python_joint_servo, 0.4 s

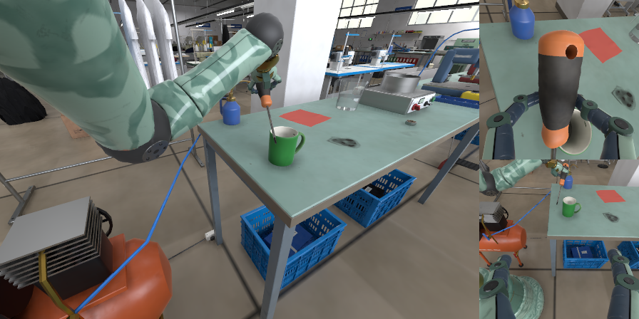R joints 46 43 -31 118 101 -73 52, 349 -42 1184, 3 86 -51, 100 3 9, 83, tips 0 -50 96, 0 49 97. L joints 5 36 21 106 5 -79 145, 380 482 1055, 50 59 -64, 85 -47 23, 26, tips 0 17 95, 0 -20 96. Torso joints 510. Camera 75 78 1160, 42 73 -54, 87 -50 0
right.servo_j([0.796, 0.751, -0.538, 2.062, 1.770, -1.273, 0.909])
right.gripper.move(0.083)
right.move_thumb(0.000, -0.050, 0.096)
right.move_index(0.000, 0.049, 0.097)
left.servo_j([0.090, 0.630, 0.361, 1.854, 0.087, -1.377, 2.527])
left.gripper.move(0.026)
left.move_thumb(0.000, 0.017, 0.095)
left.move_index(0.000, -0.020, 0.096)
torso.move(0.510)

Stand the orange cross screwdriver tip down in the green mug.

right.servo_j([0.797, 0.752, -0.538, 2.063, 1.770, -1.273, 0.911])
left.servo_j([0.307, 0.707, 0.121, 1.699, -0.122, -1.208, 2.481])
left.gripper.move(0.011)
left.move_thumb(0.000, -0.017, 0.070)
left.move_index(0.000, 0.025, 0.053)
